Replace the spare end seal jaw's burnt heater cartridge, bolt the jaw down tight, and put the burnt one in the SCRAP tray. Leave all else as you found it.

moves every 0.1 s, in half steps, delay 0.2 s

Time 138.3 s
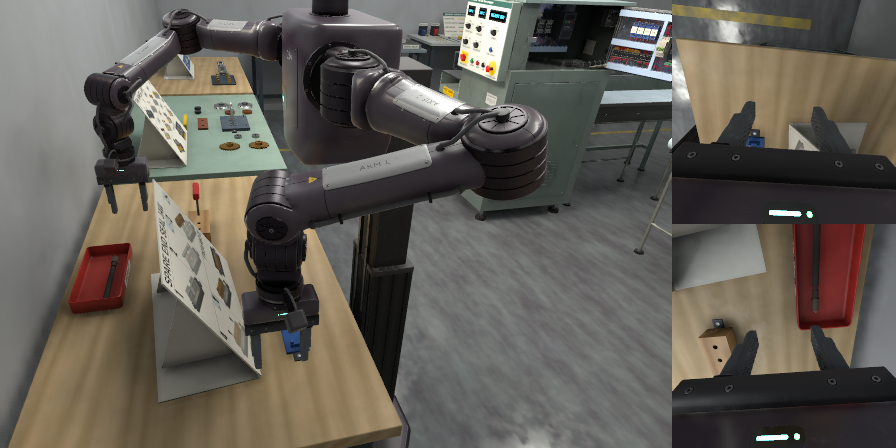C530 R373640503500600500404500474060e401542566 L479641384500600500404500473064e547545378

done
